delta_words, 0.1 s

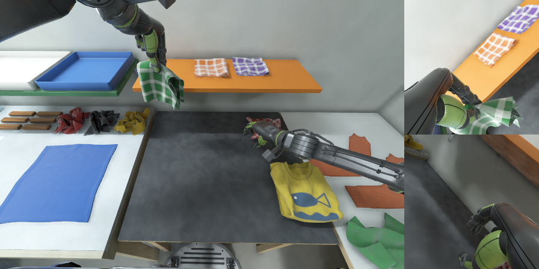R 205 502 415, -16 93 34, -42 -37 83, 39, tips 15 20 124, 23 74 125, 6 74 125, -9 41 66, -21 39 60. L -114 194 418, 2 100 9, -22 9 -97, 0, tips 13 -35 125, 23 -49 125, 6 -52 126, -10 -43 56, -22 -42 51. Base. Camera 610, 0 75 66, 100 0 0

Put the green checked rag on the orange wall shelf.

R right 0 open 1t500500500i500500500m500500500r500500499l500500500 L left 9 up 20 away 29 ccw 6 open 1t504474490i497512495m499510494r500500500l500500500 B500500500
